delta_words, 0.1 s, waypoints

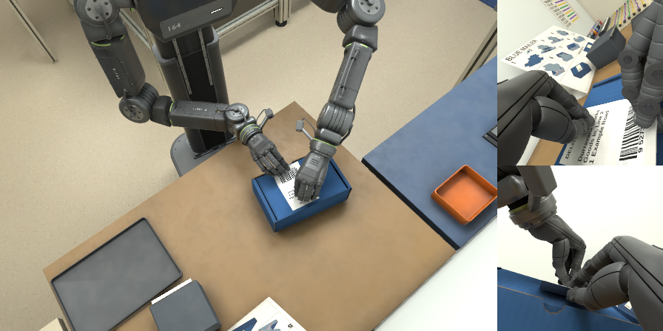R 42 847 447, 63 48 -61, 4 -81 -59, 0, tips 12 33 105, 17 41 105, 4 45 105, -10 48 102, -23 49 92. L 74 851 375, -19 91 -36, 43 41 81, 0, tips 11 -39 102, 18 -39 104, 3 -43 105, -11 -42 102, -23 -44 92. Base. Camera 938, -5 88 47, 100 6 0

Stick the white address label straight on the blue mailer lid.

R right 1 tipaway 0t502511495i499494498m500496498r500500500l500496499 L left 7 down 6 away 16 tipaway 0t503492497i499504498m501505498r500499500l500500500 B500500500
